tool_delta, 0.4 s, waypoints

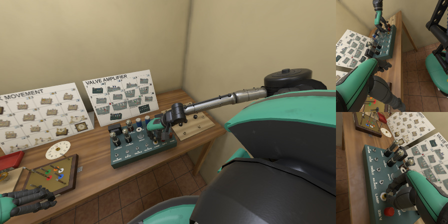R -61 490 332, -1 100 0, -95 -1 31, 3, tips 15 37 124, 24 53 125, 6 56 125, -11 43 56, -22 42 51. L -379 427 17, 0 100 0, -62 0 -79, 96, tips 15 12 123, 21 -106 124, 4 -106 125, -13 -107 122, -28 -104 102. Base. Head -37 42. Camera 589, 1 68 73, 100 -1 0

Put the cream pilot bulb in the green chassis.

R501498512493501500497t500510497i499495498m500494497r501499500l500500500 L500500500 B500500500
